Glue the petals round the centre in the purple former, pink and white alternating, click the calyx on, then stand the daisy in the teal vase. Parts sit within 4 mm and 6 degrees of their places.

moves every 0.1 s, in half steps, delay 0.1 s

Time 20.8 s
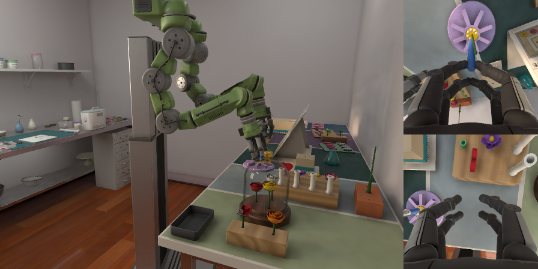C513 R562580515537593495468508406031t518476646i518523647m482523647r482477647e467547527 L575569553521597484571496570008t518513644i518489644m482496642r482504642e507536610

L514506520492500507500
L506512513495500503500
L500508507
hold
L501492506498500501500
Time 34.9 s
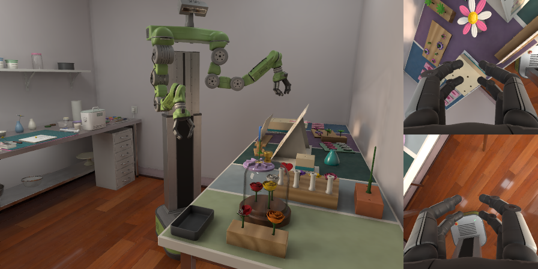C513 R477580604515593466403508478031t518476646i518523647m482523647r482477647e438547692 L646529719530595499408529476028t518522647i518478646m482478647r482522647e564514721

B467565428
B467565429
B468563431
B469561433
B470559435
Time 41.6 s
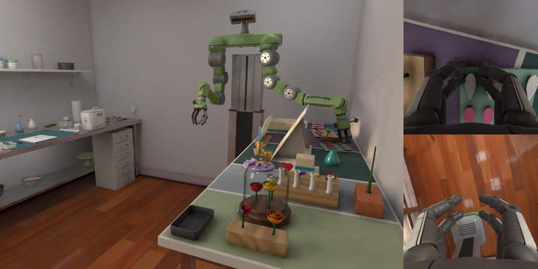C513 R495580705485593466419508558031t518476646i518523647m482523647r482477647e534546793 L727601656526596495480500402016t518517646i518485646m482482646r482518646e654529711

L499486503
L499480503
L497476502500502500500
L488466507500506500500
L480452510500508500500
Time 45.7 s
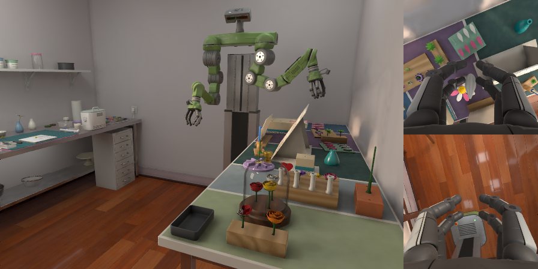C513 R485580696485593466418508557031t518476646i518523647m482523647r482477647e524546784 L680529662521595478428500430015t518516646i518485646m482482646r482518646e624515720

B501499500
hold
B502499500
B503499500
B504498500
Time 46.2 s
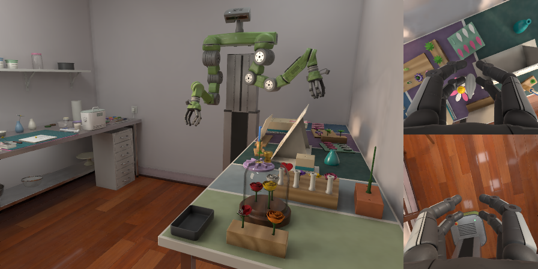C513 R484580696485593466418508557031t518476646i518523647m482523647r482477647e523546784 L679529661521595478428500430015t518516646i518485646m482482646r482518646e623515719

B505497500
B507496500
B508496500
B508496500
B509495501
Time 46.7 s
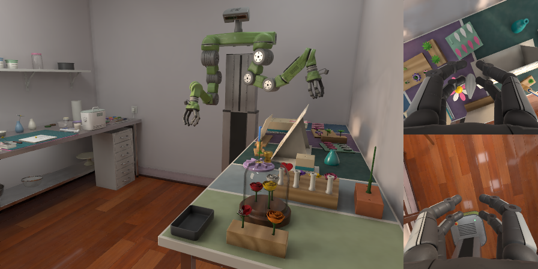C513 R481580693485593466418508557031t518476646i518523647m482523647r482477647e520546782 L676529659521595478428500430015t518516646i518485646m482482646r482518646e620515717

B509495501
B509495500
B509496500
B508496500
B507496500
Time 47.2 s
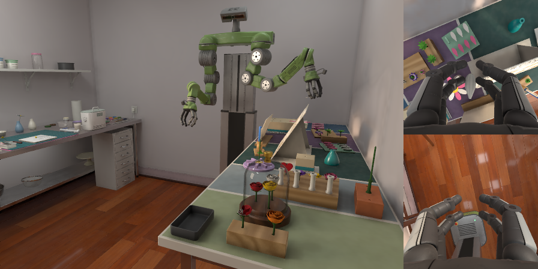C513 R477580690485593466418508557031t518476646i518523647m482523647r482477647e516546778 L672529655521595478428500430015t518516646i518485646m482482646r482518646e616515714

B507496500
B506497501
B504498500
B503499500
hold
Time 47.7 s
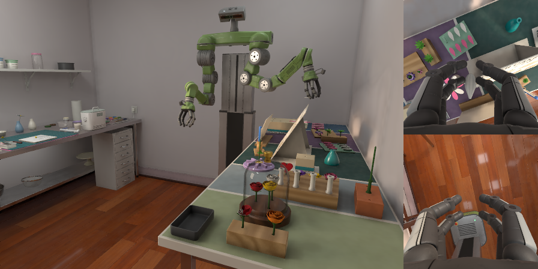C513 R474580687485593466418508557031t518476646i518523647m482523647r482477647e513546776 L669529653521595478428500430015t518516646i518485646m482482646r482518646e613515711

hold
B501499500
B503498500
B505497500
B506497500
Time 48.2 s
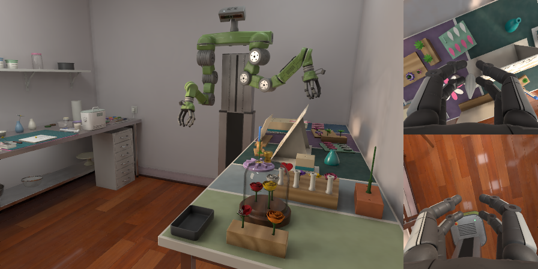C513 R473579687485593466418508557031t518476646i518523647m482523647r482477647e512546775 L669529653521595478428500430015t518516646i518485646m482482646r482518646e611515710

B507497500
B508496500
B508495500
B508495501
B509496501
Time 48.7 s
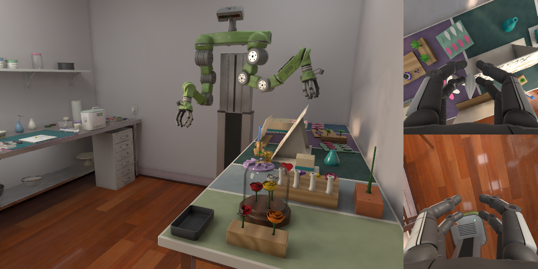C513 R470580684485593466418508557031t518476646i518523647m482523647r482477647e509546772 L665529650521595478428500430015t518516646i518485646m482482646r482518646e608515708

B509496500
B509495500
B508495500
B508496500
B507497500
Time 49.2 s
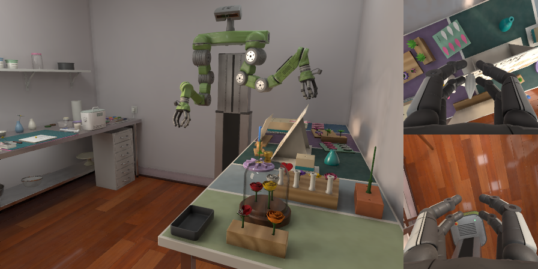C513 R466580680485593466418508557031t518476646i518523647m482523647r482477647e504546769 L661529647521595478428500430015t518516646i518485646m482482646r482518646e604515705

B505497501
B504498500
hold
hold
B501499501
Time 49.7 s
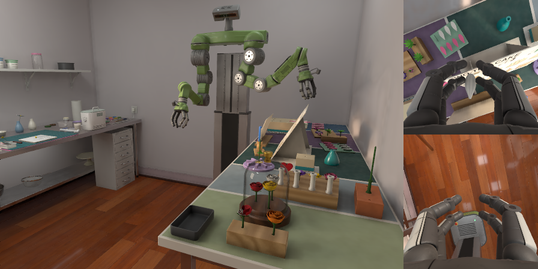C513 R463580679485593466418508557031t518476646i518523647m482523647r482477647e502546767 L658529645521595478428500430015t518516646i518485646m482482646r482518646e602515703

B502499501
B503498500
B505498500
B506497500
B507496500
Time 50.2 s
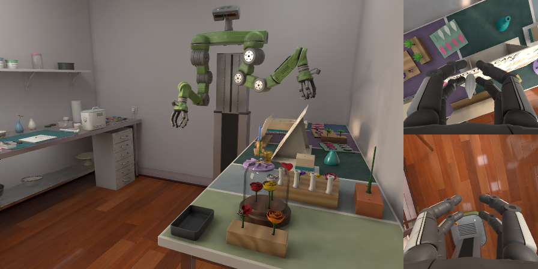C513 R463580678485593466418508557031t518476646i518523647m482523647r482477647e501546766 L658529644521595478429500430015t518516646i518485646m482482646r482518646e601515702

B508495500
B509496500
B509496500
B509495500
B509495501
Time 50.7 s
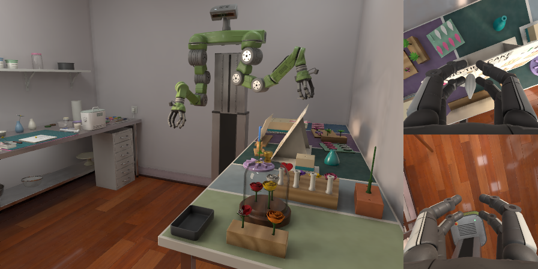C513 R459580675485593466418508557031t518476646i518523647m482523647r482477647e497546763 L654529641521595478429500430015t518516646i518485646m482482646r482518646e597515699

B508496501
B508496500
B507496500
B506496500
B505497500
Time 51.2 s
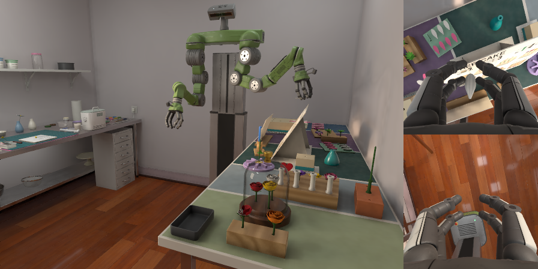C513 R455580671485593466418508557031t518476646i518523647m482523647r482477647e493546759 L650529638521595478429500430015t518516646i518485646m482482646r482518646e593515695

B504498500
B503499500
hold
hold
B501499500
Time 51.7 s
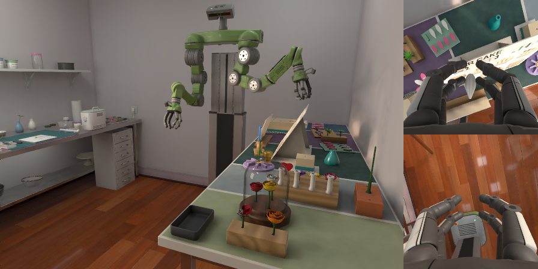C513 R453580670485593466418508557031t518476646i518523647m482523647r482477647e492546758 L648529636521595478429500430015t518516646i518485646m482482646r482518646e592515694

B503498500
B505497501
B507497501
B508496500
B508496500
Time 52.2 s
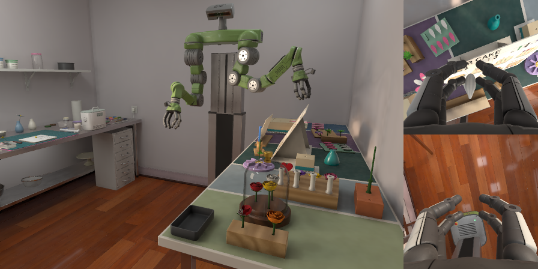C513 R452580669485593466418508557031t518476646i518523647m482523647r482477647e490546757 L647529636521595478429500430015t518516646i518485646m482482646r482518646e590515693

B508496500
B509496500
B509495500
B509495501
B508495501
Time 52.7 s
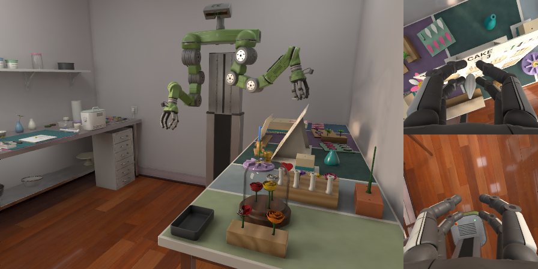C513 R448580665485593466418508557031t518476646i518523647m482523647r482477647e486546753 L643529632521595478429500430015t518516646i518485646m482482646r482518646e586515690

B508496500
B507497500
B506497500
B505497500
B504498500
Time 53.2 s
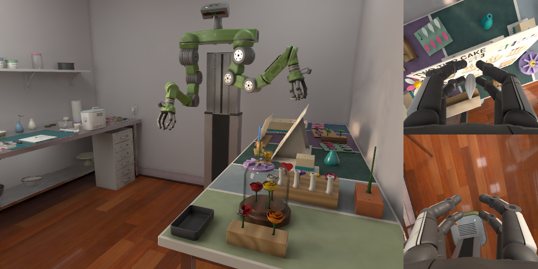C513 R444580662485593466418508557031t518476646i518523647m482523647r482477647e482546751 L639529629521595478429500430015t518516646i518485646m482482646r482518646e583515687

hold
hold
B501499500
B502499500
B504498500
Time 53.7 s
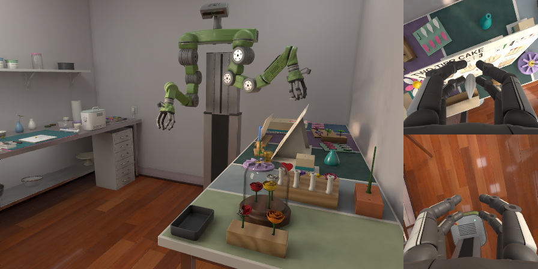C513 R443580661485593466418508557031t518476646i518523647m482523647r482477647e481546750 L638529628521595478429500430015t518516646i518485646m482482646r482518646e581515686

B505497500
B507496500
B508496500
B508496500
B508496501
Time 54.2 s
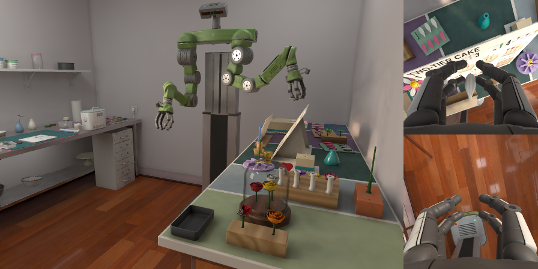C513 R440580659485593466418508557031t518476646i518523647m482523647r482477647e478546748 L636529626521595478429500430015t518516646i518485646m482482646r482518646e579515684

B509496501
B509495500
B509495500
B508495500
B508496500
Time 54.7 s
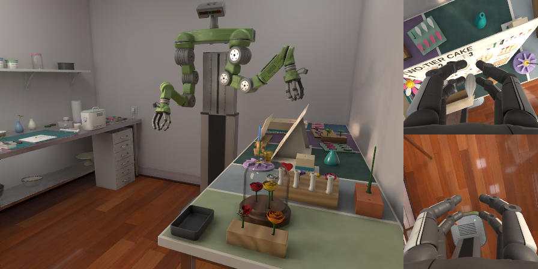C513 R437580656485593466418508556031t518476646i518523647m482523647r482477647e474546744 L632529623521595478429500430015t518516646i518485646m482482646r482518646e575515681

B507497500
B506497501
B505497501
B503498500
B502499500
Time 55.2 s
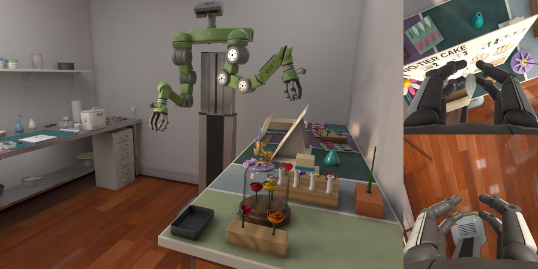C513 R433580653485593466418508556031t518476646i518523647m482523647r482477647e471546741 L629529621521595478429500429015t518516646i518485646m482482646r482518646e572515678

hold
B501500500
B502499500
B505498500
B506497500
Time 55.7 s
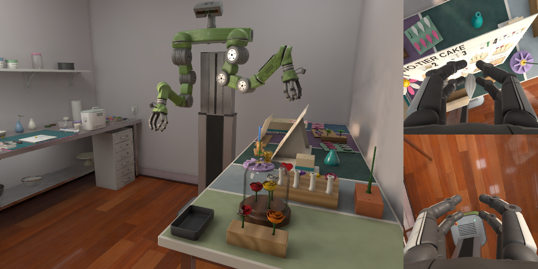C513 R433580652485593466418508556031t518476646i518523647m482523647r482477647e470546741 L628529620521595478429500429015t518516646i518485646m482482646r482518646e571515677

B507496500
B508495500
B509495500
B509496500
B509496500
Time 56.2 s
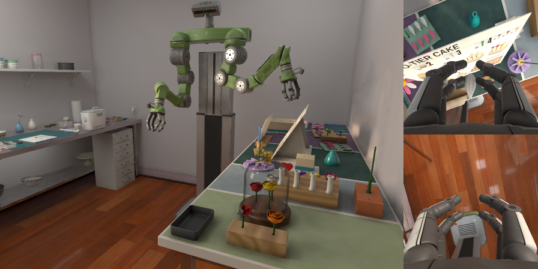C513 R429580649485593466418508556031t518476646i518523647m482523647r482477647e467546738 L624529617521595478429500429015t518516646i518485646m482482646r482518646e567515675

B508496501
B508496501
B507496500
B506497500
B504498500
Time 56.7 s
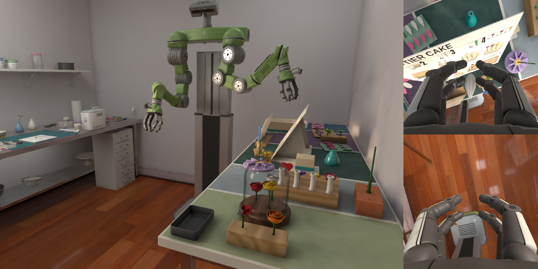C513 R426580646485593466418508556031t518476646i518523647m482523647r482477647e463546735 L621529614521595478429500429015t518516646i518485646m482482646r482518646e564515671

B503498500
hold
hold
hold
L500498493
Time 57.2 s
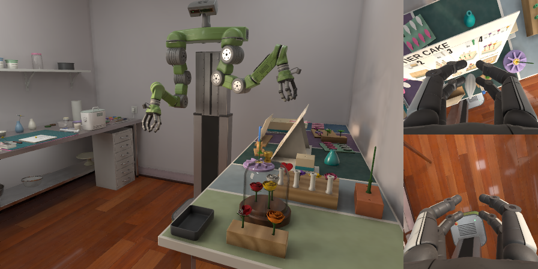C513 R424580645486593466418508556031t518476646i518523647m482523647r482477647e462546734 L619529613521595478429500429015t518516646i518485646m482482646r482518646e562515671

L499498479500502500500
L492500460501504502500
L484500439501508502500
L477498416501512502500
L469498399503514501500e516486437
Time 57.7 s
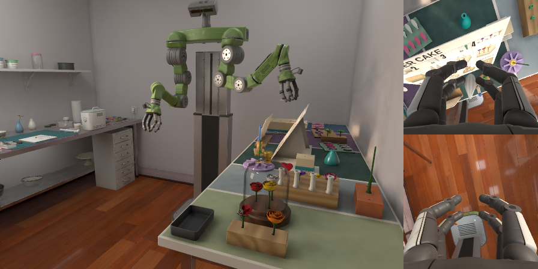C513 R424580645485593466418508556031t518476646i518523647m482523647r482477647e462546734 L618529605520596478427500432015t518516646i518485646m482482646r482518646e565514666

L463498392504518502500e516484430
L459498389502520503500e512476427
Re501498502 L456498389502520503500e504462432
Re500502500 L454500390501520502500e499454433
L454504397501518502500e500466430
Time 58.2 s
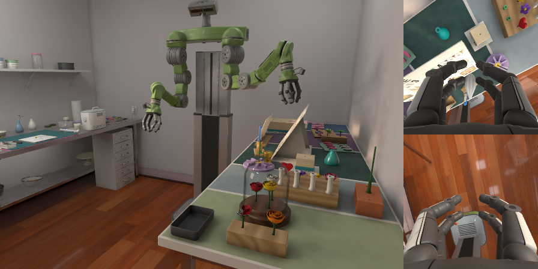C513 R424580645485593466418508556031t518476646i518523647m482523647r482477647e462546734 L609530575513597480417500444015t518516646i518485646m482482646r482518646e569506647

L456512405501516502500
L459530420501516502500
L460550438500512500500
L461574458498508501500
L462592476498506501500
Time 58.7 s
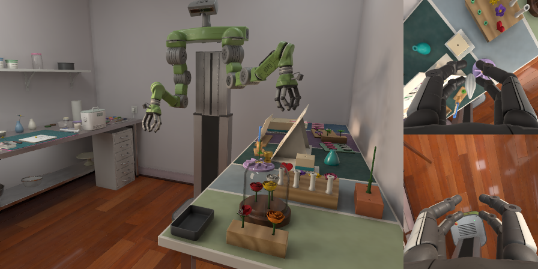C513 R424580645485593466418508556031t518476646i518523647m482523647r482477647e462546734 L598537550509598482410500457015t518516646i518485646m482482646r482518646e568501630

L464606487
L464612491499504498500
Re499502498 L464614491e483558506
L464612491498504501500
L464610491
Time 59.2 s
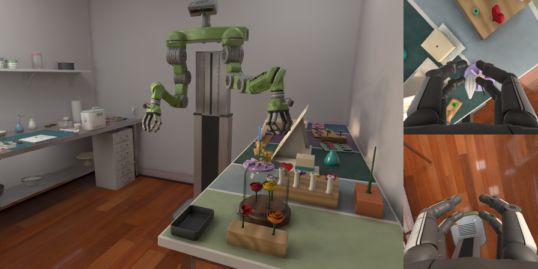C513 R424580645485593466418508556031t518476646i518523647m482523647r482477647e462546734 L588565545508598482408501461015t518516646i518485646m482482646r482518646e563514630

L467606492498502501500
L471592494500502500500
L477572497
L484548500497502499500
L489528502
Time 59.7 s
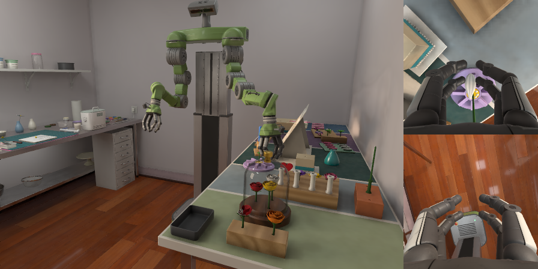C513 R424580645485593466418508556031t518476646i518523647m482523647r482477647e462546734 L580591542507598483407500463015t518516646i518485646m482482646r482518646e560521628

L497510502
hold
L499498503
hold
hold
L497502507
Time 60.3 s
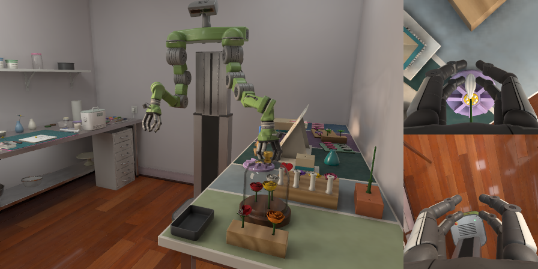C513 R424580645485593466418508556031t518476646i518523647m482523647r482477647e462546734 L579595542507598482407500463015t518516646i518485646m482482646r482518646e559522628

L495508510
L491514512
L490518515
L493516511
L497508507
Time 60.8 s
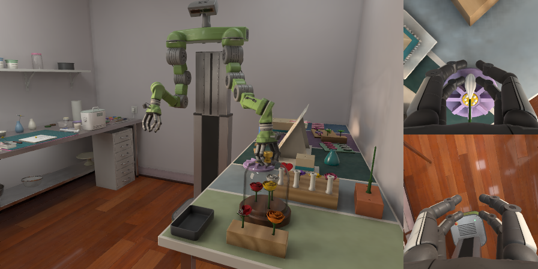C513 R424580645485593466418508556031t518476646i518523647m482523647r482477647e462546734 L577598544507598482407500463015t518516646i518485646m482482646r482518646e558524630

L498504504
hold
L499498503t500502500i500498500m500501500r500499500
Lt500505500i500494500m500497500r500503500
Lt500506500i500492500m500495500r500505500
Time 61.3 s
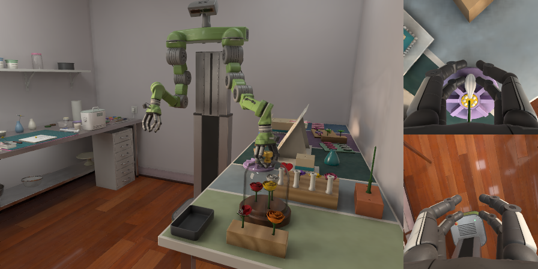C513 R424580645485593466418508556031t518476646i518523647m482523647r482477647e462546734 L577600544507598482407500463017t518518646i518485646m482482646r482518646e558525631

Lm500495500r500505500
hold
hold
hold
L499492503
L499488503
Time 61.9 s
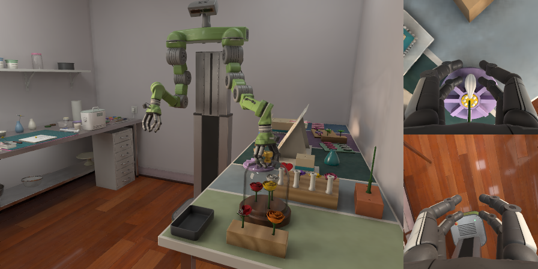C513 R424580645485593466418508556031t518476646i518523647m482523647r482477647e462546734 L577600544507598482407500463030t518523646i518477646m482477646r482523646e558525631

L501484502
L501480502t500499500i500501500m500502500r500498500
L502466503500498500500
L504452507
L508438514500498500500t500499500i500502500m500502500r500498500
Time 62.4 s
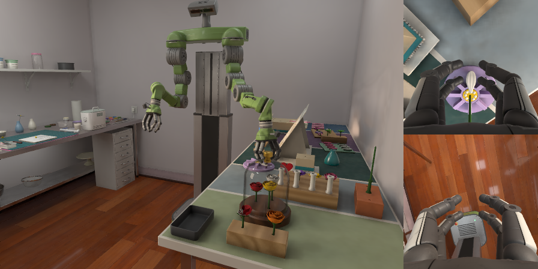C513 R424580645485593466418508556031t518476646i518523647m482523647r482477647e462546734 L577593544507598482407500463028t518522646i518478646m482478646r482522646e558524631

L511426519500496500500i500500501m500500501r500500501
L515408521m500499500r500501500
L517396525499496498500m500499500r500501500e506482513
L518390526497496499500e503480510
L518390526500496500500t500501500
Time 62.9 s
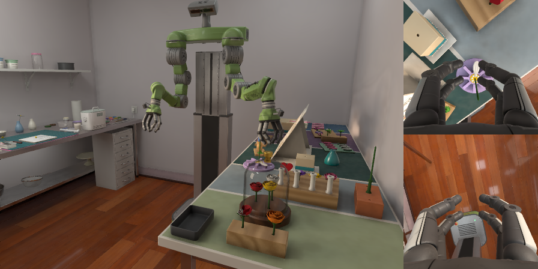C513 R424580645485593466418508556031t518476646i518523647m482523647r482477647e462546734 L581570549509598480408500460027t518521646i518478647m482478647r482522647e559520636

L518388526500496500500
L518390526500494500500
L518390526500494500500
L520392530499496498500
L527406537499494498500
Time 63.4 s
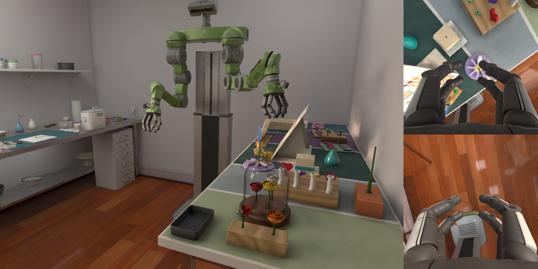C513 R424580645485593466418508556031t518476646i518523647m482523647r482477647e462546734 L586541556510597479410500456028t518522646i518478647m482478647r482522647e561510638

L533424548499492498500
L543442560497490499500
L552462571496488498500
L561480582496484498500e510514548
Re498506497 L565492589496484498500e513532548
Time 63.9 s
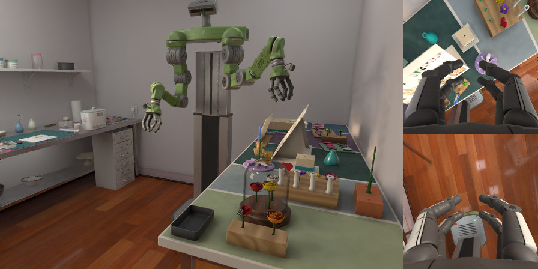C513 R424580645485593466418508556031t518476646i518523647m482523647r482477647e462546734 L597525571514596477414500448028t518522646i518478647m482478647r482522647e563503646

Re499500498 L568498592495484496500e512536547
Re500494500 L569500591497484495500e509532546
Re501494502 L567502591497482495500e508526544
Re501494502 L563500586497484495500e506520541
L553500573498486497500
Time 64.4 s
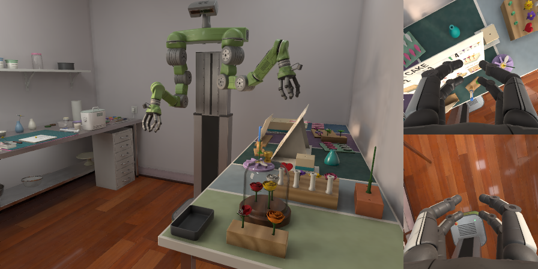C513 R424580645485593466418508556031t518476646i518523647m482523647r482477647e462546734 L616524595521594475423500436028t518522646i518478647m482478647r482522647e566511659

L542500559498490497500
L527500540499494498500
L516500526499496498500
L507500512
L502500503502498499500
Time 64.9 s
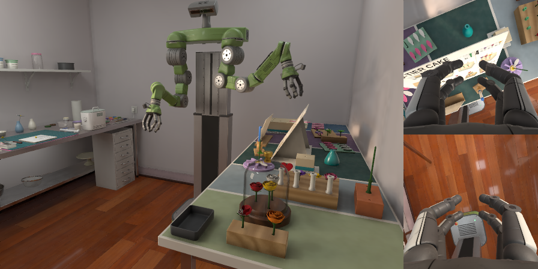C513 R424580645485593466418508556031t518476646i518523647m482523647r482477647e462545734 L624524607525593474428500431028t518522646i518478647m482478647r482522647e567514666

hold
hold
hold
B496501499
B487504496
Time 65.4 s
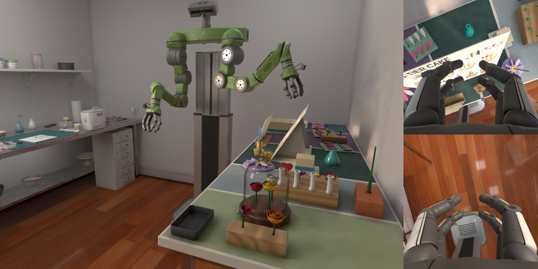C513 R424580645485593466418508556031t518476646i518523647m482523647r482477647e462545734 L624525607525593475428501430028t518522646i518478647m482478647r482522647e567514666

B477507494
B469510492
B461513490
B453515487
B447517485
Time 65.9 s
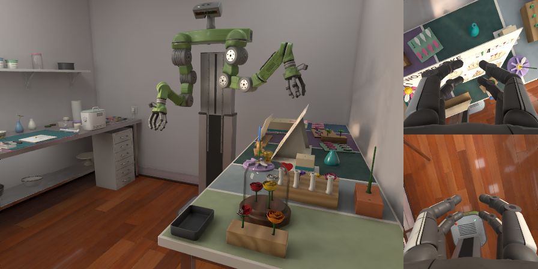C513 R433580660485593466419508559031t518476646i518523647m482523647r482477647e472545746 L632524616525593474426501432028t518522646i518478647m482478647r482522647e574514675

B443519484
B439520483
B436521483
B435521482
B436521482
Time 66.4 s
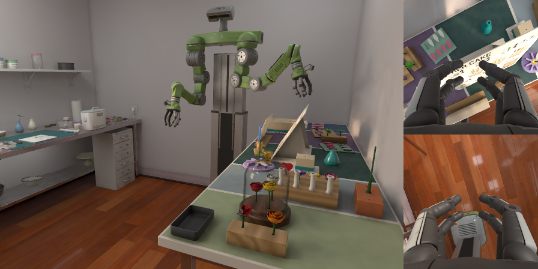C513 R452580691483593467423508563031t518476646i518523647m482523647r482477647e495545773 L648525634523593473422501437028t518522646i518478647m482478647r482522647e594514696

B437520483
B440519484
B445518485
B450517486
B456514488
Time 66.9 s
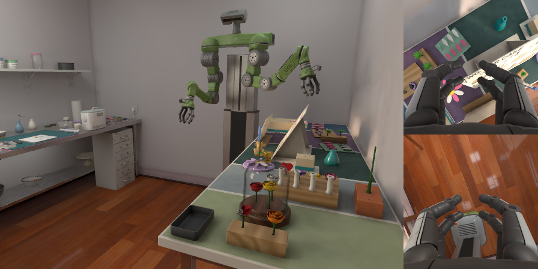C513 R473579720480593468427508568031t518476646i518523647m482523647r482477647e522545800 L665524652521593471418500442028t518522646i518478647m482478647r482522647e615514717

B463512490
B472509492
B480506494
B490503497
hold
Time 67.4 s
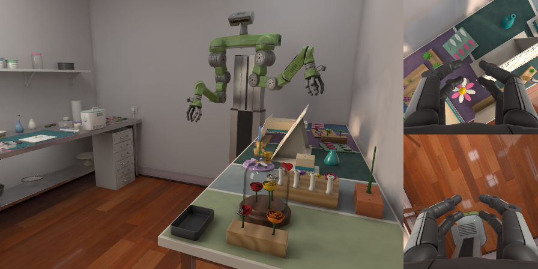C513 R485579735479593469429508570031t518476646i518523647m482523647r482477647e537545814 L675525660520593470417500445028t518522646i518478647m482478647r482522647e627514728

hold
hold
hold
hold
hold
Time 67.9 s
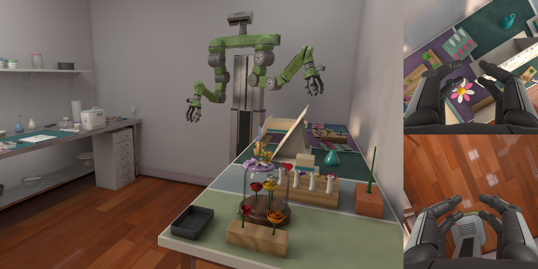C513 R484580733479593469429508570031t518476646i518523647m482523647r482477647e538545814 L673525658520593471417501445028t518522646i518478647m482478647r482522647e628514728

L509506504500498500500t500499500i500503499m500502499r500498499
L512518497500494500500i500504499m500503499r500497499
L523536491501488502500i500502499m500501500r500499500
L537554487501482502500t500499500i500502500m500502500r500498500
L554572486501476502500i500499501m500500501r500500501
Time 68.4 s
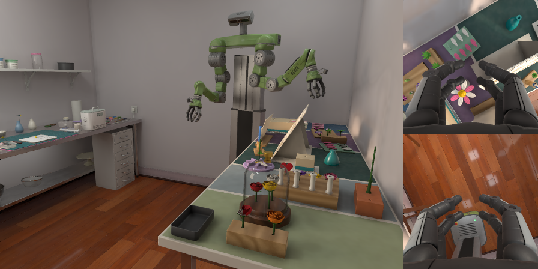C513 R484580734479593469429508570031t518476646i518523647m482523647r482477647e538545814 L678530658521594473420500440024t518521646i518481646m482480646r482520646e629516727

L565586484501472502500t500499500i500502500m500502500r500498500
L571594483501470502500i500499500m500499500r500501500
L573596482501470502500
L570596481501470502500r500501500
L569596482501468502500
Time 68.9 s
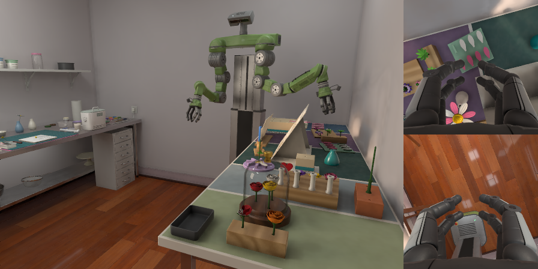C513 R484580734479593469429508570031t518476646i518523647m482523647r482477647e538545814 L696555653524595481439500421024t518520646i518480646m482480646r482520646e636524721

L569596482501468502500
L571594483500468500500
L570594484500470500500
L565590484498470501500
L557578486498474501500
